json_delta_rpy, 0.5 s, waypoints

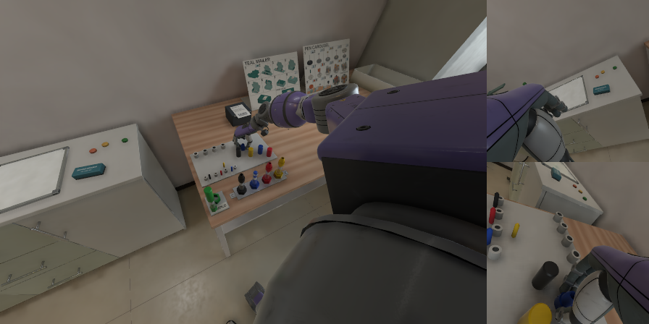R 507 -453 18, 0 0 -100, 85 53 -1, 19, tips 15 29 124, 23 62 125, 7 62 125, -10 40 66. L 446 265 445, 0 0 -100, -100 0 0, 96, tips 15 12 123, 21 -106 124, 4 -106 125, -13 -107 122. Base. Head -45 50. Camera 103 -54 577, 45 -45 -77, -71 -71 0

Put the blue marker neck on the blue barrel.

{"right": {"position": {"x": -1.8, "y": 1.0, "z": 31.1}, "rotation": {"roll": -0.9, "pitch": 1.2, "yaw": -0.9}, "grip": 0.03, "thumb": {"thumb_x": 1.7, "thumb_y": 14.9, "thumb_z": -3.9}, "index": {"index_x": -1.0, "index_y": -6.5, "index_z": -2.0}, "middle": {"middle_x": -1.1, "middle_y": -7.5, "middle_z": -2.8}, "ring": {"ring_x": 0.0, "ring_y": 0.1, "ring_z": -5.9}}}
